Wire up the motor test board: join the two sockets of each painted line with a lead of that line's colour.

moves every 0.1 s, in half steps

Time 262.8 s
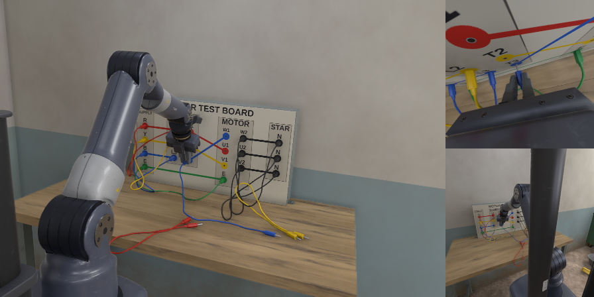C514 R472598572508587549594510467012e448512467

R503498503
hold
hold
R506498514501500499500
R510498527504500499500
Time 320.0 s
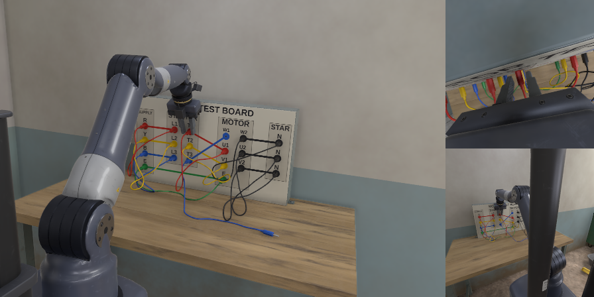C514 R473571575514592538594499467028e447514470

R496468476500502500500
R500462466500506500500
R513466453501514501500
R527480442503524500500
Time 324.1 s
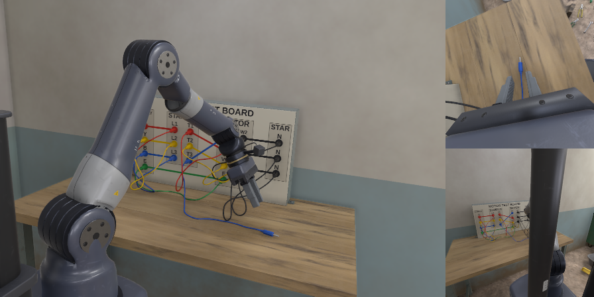C514 R533606495546587481463499407028e463507451

R543568483
R534564486503498500500
R520556492
R509546494
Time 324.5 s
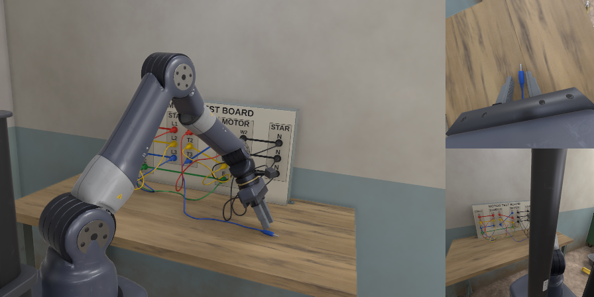C514 R540620492546587482464500407028e472513455

R501530499
R500518497
R500508500
hold
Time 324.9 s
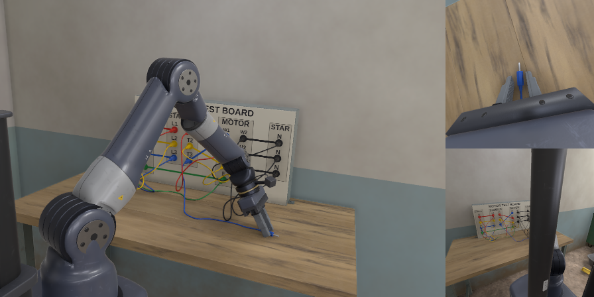C514 R540625492546587482464500407028e473515457

hold
hold
R499498499500500500472
hold
hold
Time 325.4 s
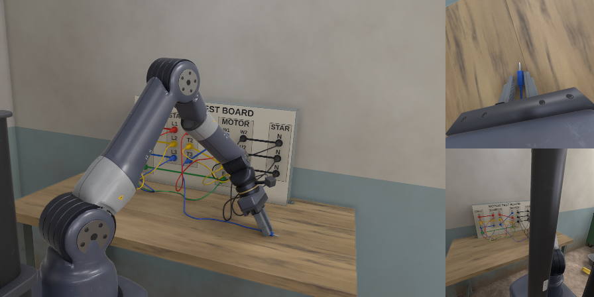C514 R540625492546587482464500407017e473515457

hold
hold
hold
R500494497
R500484497
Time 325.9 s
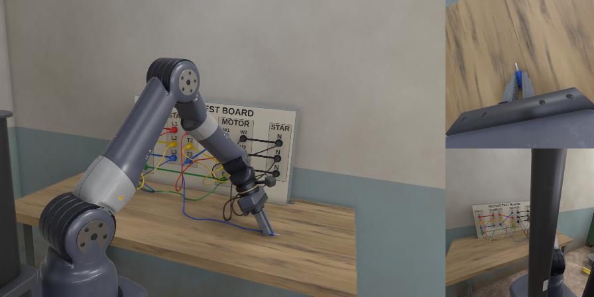C514 R540625492546587482464500407012e473515457

R497468497500498500500
R492452494500496500500
R485438490500492500500
R477420488500486500500
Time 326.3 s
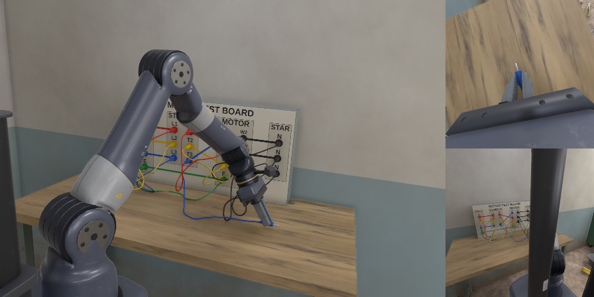C514 R539615491547587484467500405012e469509452

R470414487500480500500
R462414487500472500500
R455420491499468501500
R453428495499466501500
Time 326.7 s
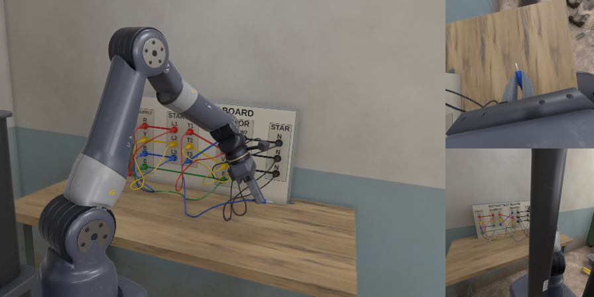C514 R531597489549587493487500401012e456500439

R453440498500464500500
R455450502500464500500
R456454512500464500500
R462458524500462500500
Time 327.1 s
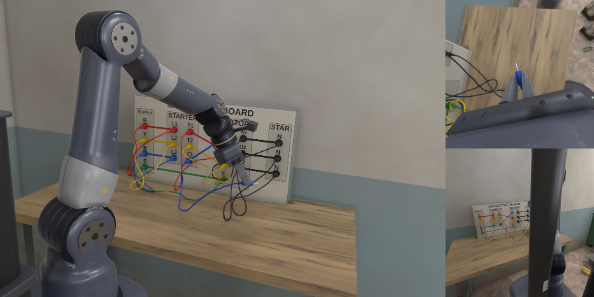C514 R521585490549587507514500401012e445495427

R469460536500462500500
R475460549500464500500
R478458563500464500500
R482458573500462500500
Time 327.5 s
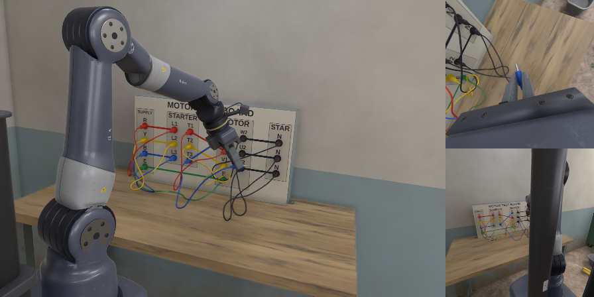C514 R515576501546587520541499409012e442494425

R487458580501462501500
R488458579501464501500
R487462580500462500500
R485464582500462500500
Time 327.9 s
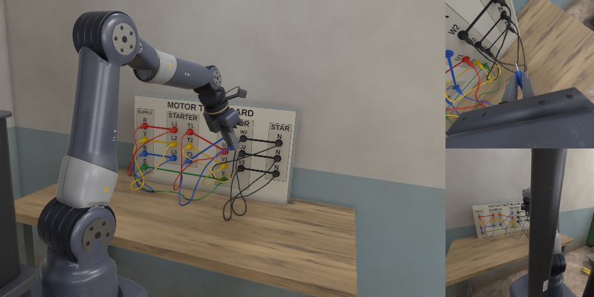C514 R512567519537587532565499424012e445495431

R487468580500462500500
R485470579501462499500
R485474576503464500500
R485478573501466501500
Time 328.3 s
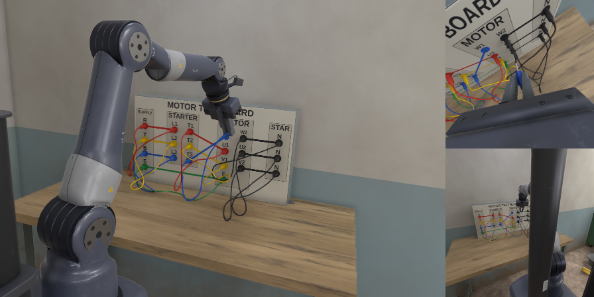C514 R509561537527587541584500446012e450499440

R488484565500470500500
R490488555500474500500
R491492540501480501500
R494496525503486500500
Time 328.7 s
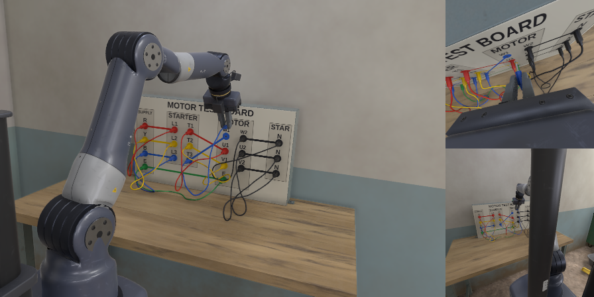C514 R506558549518587546593500463012e454503449

R498496513501492499500
R499496504
hold
hold
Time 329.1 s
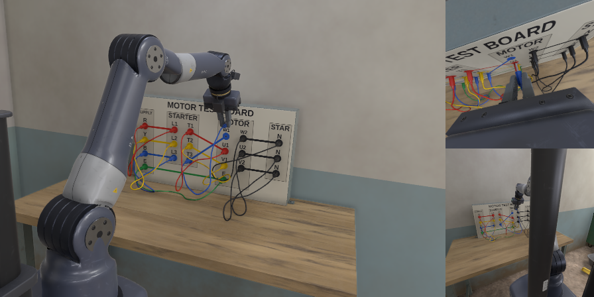C514 R506558551517587547594500467012e455503450

hold
hold
hold
R501500496
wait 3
R497510503
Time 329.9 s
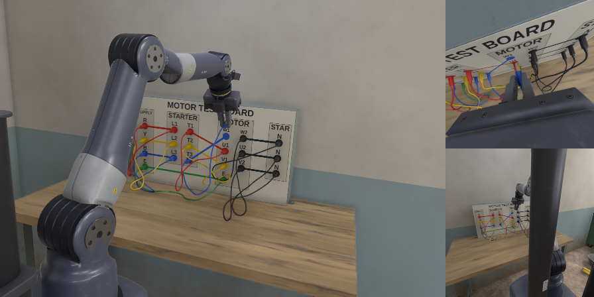C514 R506558551517587547594500467012e455503450

R493526510
R487546515
R487554521
R491546523
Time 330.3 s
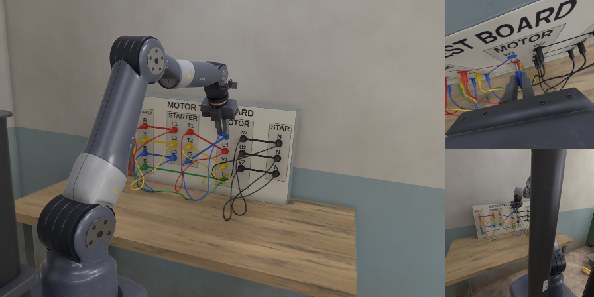C514 R504567554517587547594500467012e455505453

R498528524
R504512521
R507502518
R504498513
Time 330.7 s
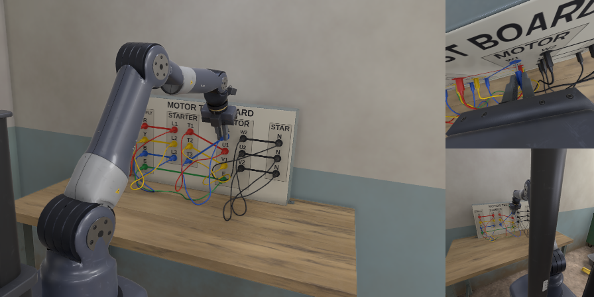C514 R505571560517587546594500467012e457508457

R503496509
hold
hold
hold
R506500514
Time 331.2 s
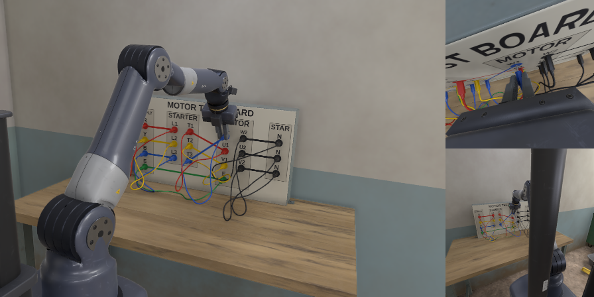C514 R505571561517587546594500467012e457509458

R511500528503500500500
R512502535504500499500
R512502535506500497500
R512502533
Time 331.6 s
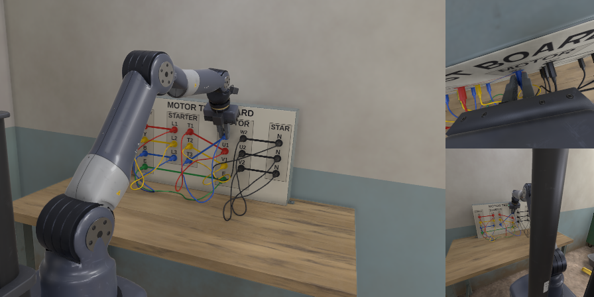C514 R506571564516588545594500467012e459512463

R511502528506500497500
hold
R511502526510500496500
R506502514509500497500
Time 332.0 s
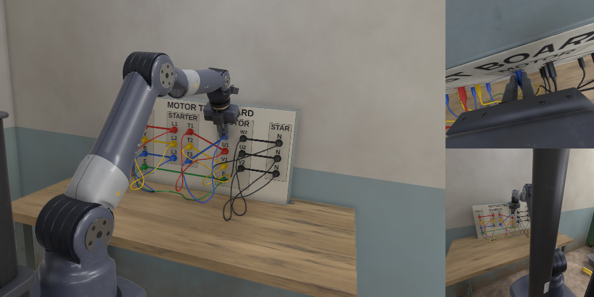C514 R506571564516588545594500467012e459512463

R501500504506500497500
R501500501
hold
R501500504503500500500
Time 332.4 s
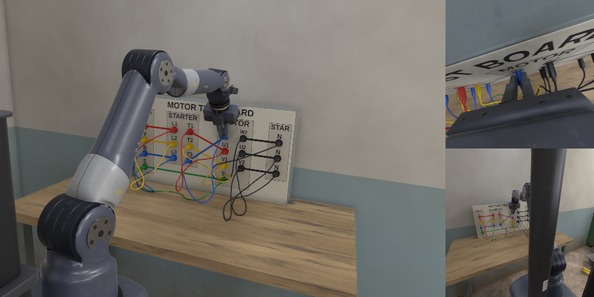C514 R506571564517587546594500467012e459511462

hold
hold
R501500501501500499516
R500498497
R499492493
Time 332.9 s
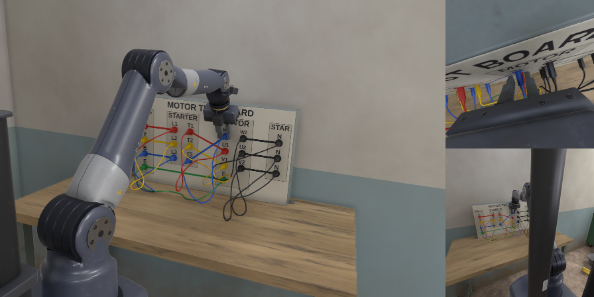C514 R506571564517587546594499467028e458511461

R494480486
R489466474
R485458462501500501540
R474458445500500500540
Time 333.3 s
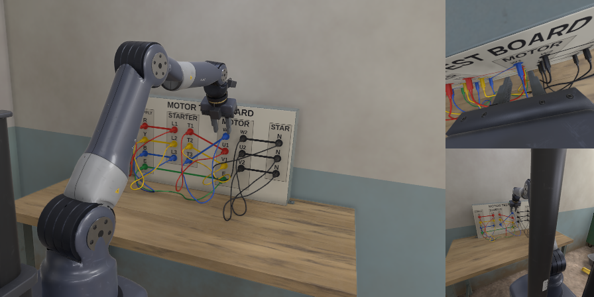C514 R503564558517587547594500467042e456507456

R461464429500500500540
R451472416500500500540
R446478408499500501540
R444482406499500501540
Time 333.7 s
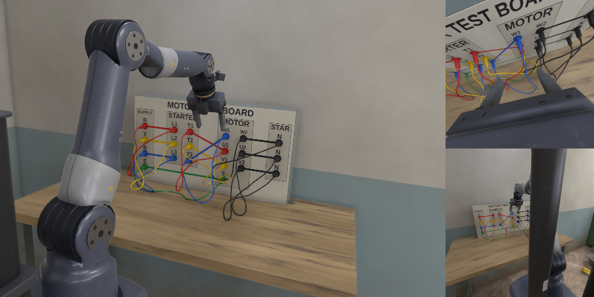C514 R492558539517587547594500467078e447498439

R443486405500500500537
R446488410
R451490419
R464494437
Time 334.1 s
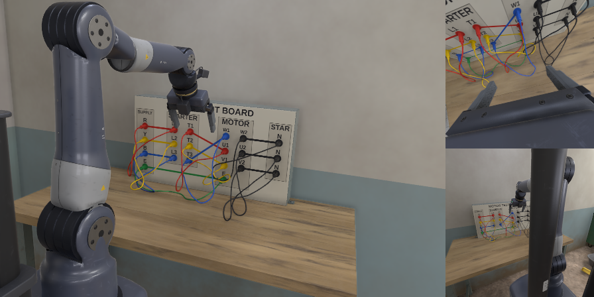C514 R481556521517586547594500466110e436493419

R478498460
R490500482
hold
hold
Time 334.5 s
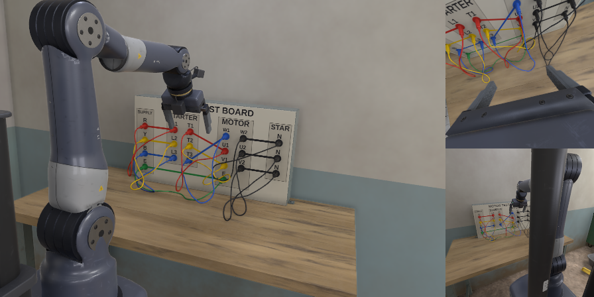C514 R479556517517587547594500467110e434493414

hold
hold
hold
hold
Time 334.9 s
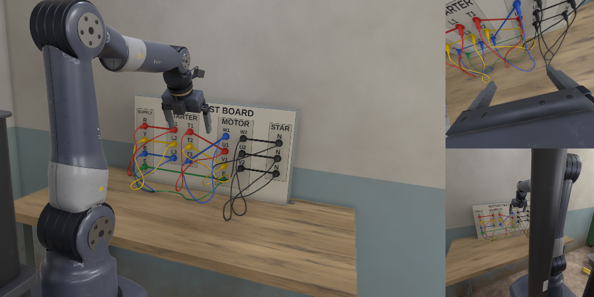C514 R479556517517587547594500467110e434493414

R500500500
hold
hold
hold
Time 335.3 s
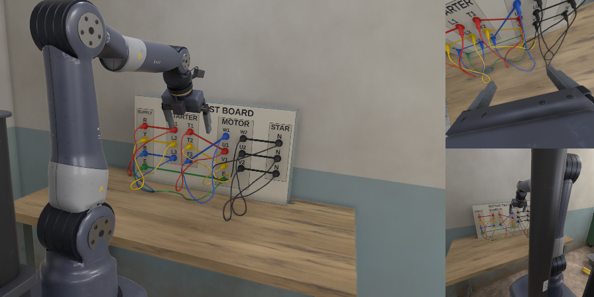C514 R479556518517587547594500467110e434493414

done
